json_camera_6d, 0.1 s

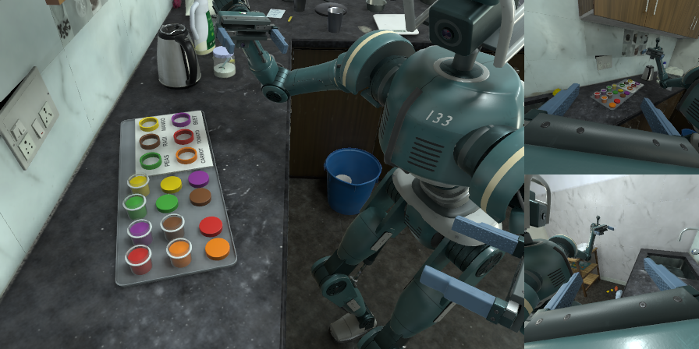R -10 -268 881, 35 68 -64, -92 11 -38, 110. L 228 92 510, -79 -35 50, 61 -40 68, 110. Base. Camera 1652, -1 -74 -67
{"right": {"position": [-0.010, -0.268, 0.881], "rotation": [0.191, -0.722, -0.666, -0.917, 0.111, -0.383], "gripper": 0.110}, "left": {"position": [0.228, 0.092, 0.510], "rotation": [0.037, -0.847, -0.531, 0.610, -0.401, 0.683], "gripper": 0.110}, "base": [0.000, 0.000, 0.000]}

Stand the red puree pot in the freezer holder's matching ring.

{"right": {"position": [-0.047, -0.233, 0.875], "rotation": [0.073, -0.662, -0.746, -0.955, 0.170, -0.243], "gripper": 0.110}, "left": {"position": [0.227, 0.092, 0.511], "rotation": [0.037, -0.847, -0.531, 0.611, -0.401, 0.683], "gripper": 0.110}, "base": [0.000, 0.000, 0.000]}
